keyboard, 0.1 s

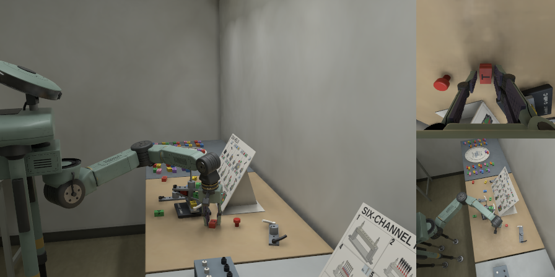R 5 599 1349, 5 98 20, -97 0 25, 35. Base. Camera 1478, 0 20 98, 100 2 0

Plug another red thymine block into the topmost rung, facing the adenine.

-
